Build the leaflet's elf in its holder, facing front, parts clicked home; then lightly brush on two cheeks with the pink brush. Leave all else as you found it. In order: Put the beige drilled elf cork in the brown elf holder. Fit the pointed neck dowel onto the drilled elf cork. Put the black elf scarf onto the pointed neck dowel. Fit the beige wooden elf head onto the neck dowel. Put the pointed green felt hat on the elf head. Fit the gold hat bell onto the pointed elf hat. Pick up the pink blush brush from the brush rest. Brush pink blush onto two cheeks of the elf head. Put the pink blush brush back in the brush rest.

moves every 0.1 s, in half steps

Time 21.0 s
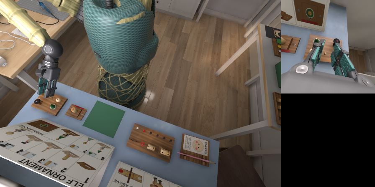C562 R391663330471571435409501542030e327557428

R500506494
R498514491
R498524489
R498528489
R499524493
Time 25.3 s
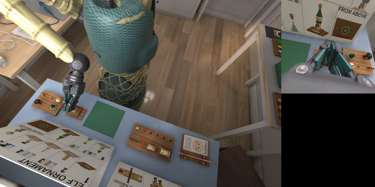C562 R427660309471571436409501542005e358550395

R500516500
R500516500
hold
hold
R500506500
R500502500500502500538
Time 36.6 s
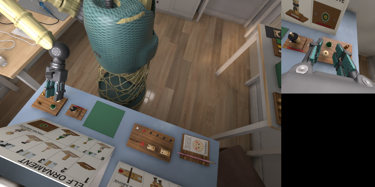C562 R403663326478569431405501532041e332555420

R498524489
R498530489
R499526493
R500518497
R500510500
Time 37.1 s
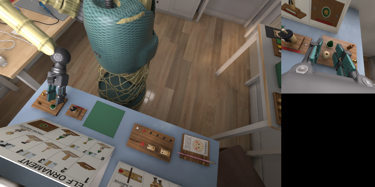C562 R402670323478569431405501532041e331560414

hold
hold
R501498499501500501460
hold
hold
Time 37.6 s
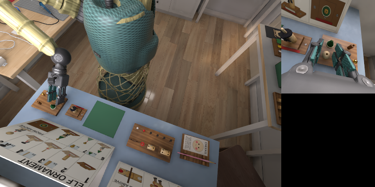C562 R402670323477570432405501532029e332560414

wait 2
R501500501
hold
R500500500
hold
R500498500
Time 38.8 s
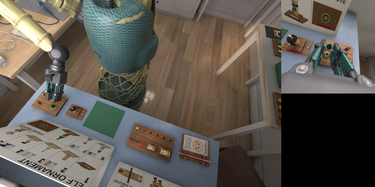C562 R403662323478570432405501532023e334554419

R559456464
R575470455
R577478456
R568490462497500500500
R557500467
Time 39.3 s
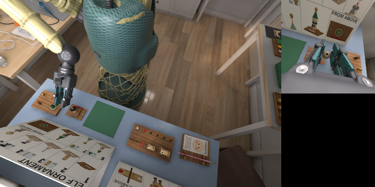C562 R422654313477569432405500532023e350548406

R539504478
R523500487
R510500496500500500500
hold
hold
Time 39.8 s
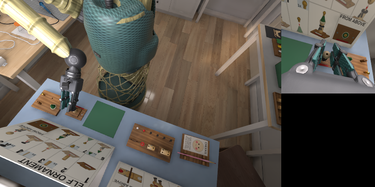C562 R428655309477569432405501532023e355548400

hold
R500502500
R501504499
R501508499
R500510500
R500510500
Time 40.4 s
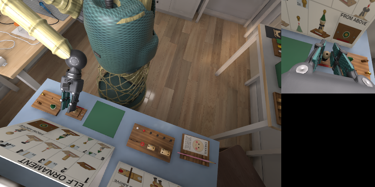C562 R428657309477569432405501532023e355549399

R500510500
R500510500
R500510500
R500510500
R503510500
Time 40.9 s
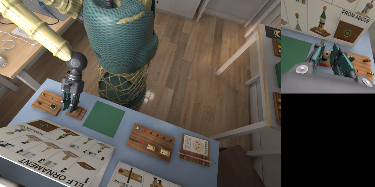C562 R427659309477569432405501532023e355550397

R503510500
R500510500
R500514500
R500518500
R501518499501500499500
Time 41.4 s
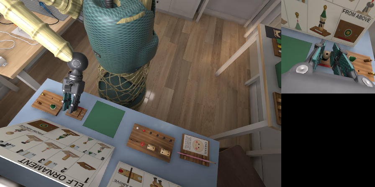C562 R428660309477569431405501532024e355551396

hold
R499516499
hold
hold
hold
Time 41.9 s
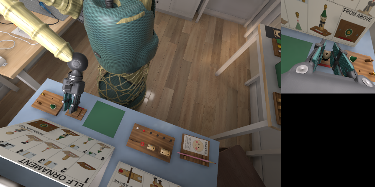C562 R428661309477569431405502532023e355551396

R497506500
R497502500503500500521
R497500500
hold
hold
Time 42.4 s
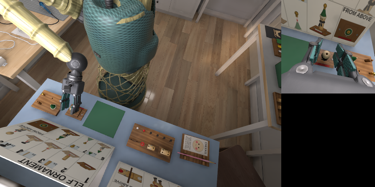C562 R427661309478570432405501532044e354551396

hold
hold
R504492507
R505482517
R496472531499500501500
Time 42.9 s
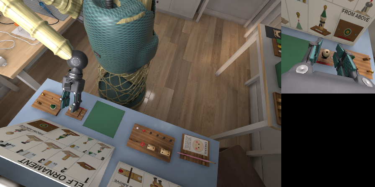C562 R428658312477569432405501532044e355550398

R477470537
R442488526496500501500
R412508511493500501500
R402518503494500503500
R408516503494500503500
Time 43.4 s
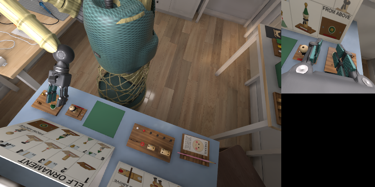C562 R408658316476566428405501532044e341551412

R429512503496500501500
R449510501
R470506500499500501500
R487502501
hold
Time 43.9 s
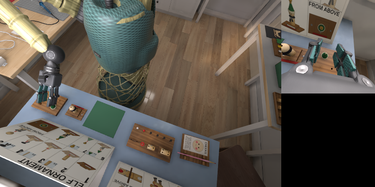C562 R398659317476564427405501532044e332556419

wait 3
R500500500
hold
hold
R500508497
R499520493
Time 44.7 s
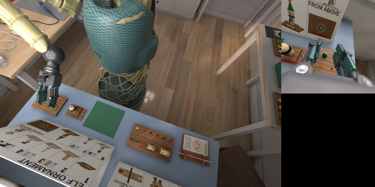C562 R398660316476564427405501532044e332557419

R498534489
R498540489e498522469
R499534493
R500522497
R499512501
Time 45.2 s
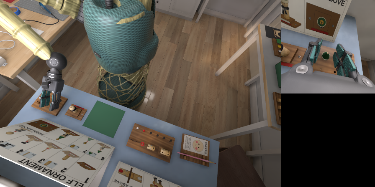C562 R398669314476564427405501532044e331562412

hold
hold
R501500499500500500474
hold
hold
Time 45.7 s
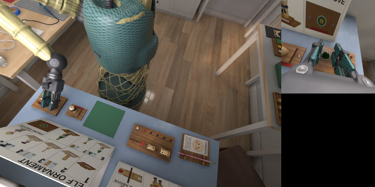C562 R397669314476564427405501532026e331562412

R501500501
hold
hold
hold
R500488500
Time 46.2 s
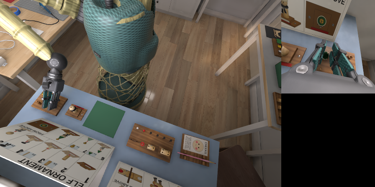C562 R398669314476564427405501532020e331562412

R500474500
R503452500
R511438498
R540438493
R568448489
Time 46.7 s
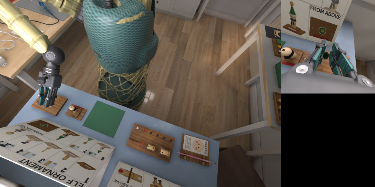C562 R401657314476564427405501532019e335554417

R588462484
R594476484499502501500
R583488486
R570498487500500500500
R550502492
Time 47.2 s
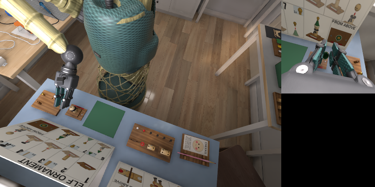C562 R424651310475564427406501533019e353546404

R531502496
R514502498
hold
hold
hold
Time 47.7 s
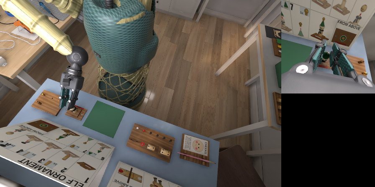C562 R428651310475564427406501533021e356546401

hold
R500502500
R501506499
R501510499
R500512500
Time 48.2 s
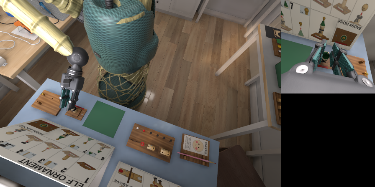C562 R428652309475564427405501533022e356547400

R500512500
R500510500
R501510499
R501512499
hold
